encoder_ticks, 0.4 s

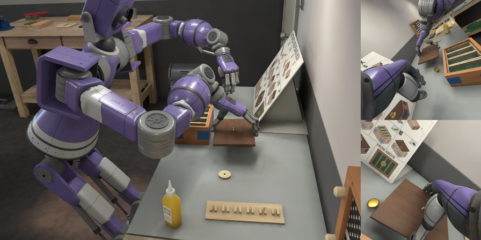R joints 102 29 -77 114 42 -91 74, 522 -21 935, 1 0 -100, 100 7 1, 96, tips 15 -24 117, 21 116 118, 4 116 119, -13 116 117. L joints 127 78 -101 110 119 -47 -40, 477 239 973, 8 -15 -99, -49 85 -17, 14, tips 15 -32 125, 24 -61 125, 7 -61 125, -10 -40 66. Torso joints 397. Base. Camera 587 -1032 1507, -21 86 -46, 98 21 -6
3214,2380,1175,3341,2531,1014,2892,96,15,-24,117,21,116,118,4,116,119,-13,116,117,3492,2938,897,3304,3399,1515,1590,14,15,-32,125,24,-61,125,7,-61,125,-10,-40,66,397,0,0,2048

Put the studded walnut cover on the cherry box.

3268,2269,1185,3369,2561,891,2982,96,13,-8,122,21,101,123,4,111,121,-13,111,119,3492,2938,896,3304,3399,1515,1590,14,15,-33,125,24,-62,125,7,-61,125,-10,-40,66,397,0,0,2048
